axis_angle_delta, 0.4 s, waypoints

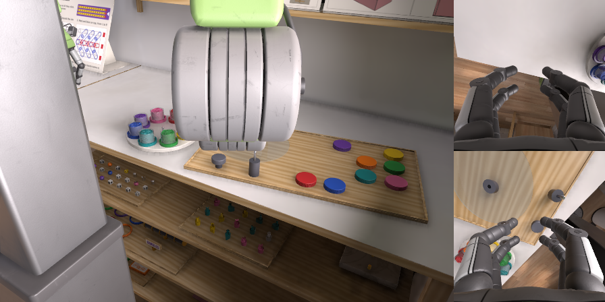R 379 -24 907, 0 0 -100, -81 -58 0, 36, tips 18 -26 146, 18 26 147, -18 25 147, -18 -26 147. L 328 496 935, 0 0 -100, 23 -97 0, 40, tips 18 28 147, 18 -28 147, -18 -28 146, -18 28 147. Base. Camera -256 -385 1277, 74 43 -52, 51 -86 1

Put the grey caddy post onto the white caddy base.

right position: -1.4 -5.1 -0.6; rotation: -0.01 0.01 1.00 26.4; gripper: 3.5; thumb: 0.0 0.0 0.0; index: 0.0 0.0 0.0; middle: 0.0 0.0 0.0; ring: 0.0 0.0 0.0
left position: 0.0 0.0 0.0; gripper: 4.1; thumb: 0.0 0.0 0.0; index: 0.0 0.0 0.0; middle: 0.0 0.0 0.0; ring: 0.0 0.1 0.0
base: 0.0 0.0 0.0
